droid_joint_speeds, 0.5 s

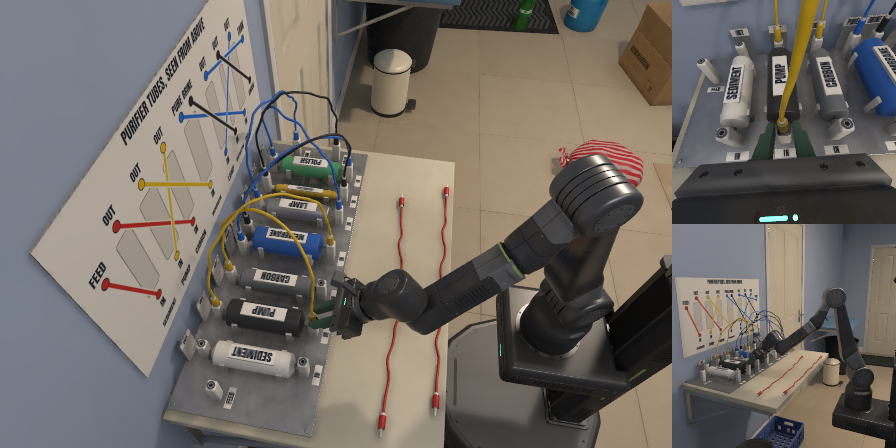R joints -26 28 99 -65 22 82, 636 173 85, 73 -1 -69, -1 -100 1, 25. Torso joints 325. Base. Camera 517 608 999, 11 -60 -79, -99 -17 0

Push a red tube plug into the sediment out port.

[-0.12, -0.19, 0.00, 0.51, 0.21, -0.31, 0.78, 0.001, 0.000, 0.000, 0.000]
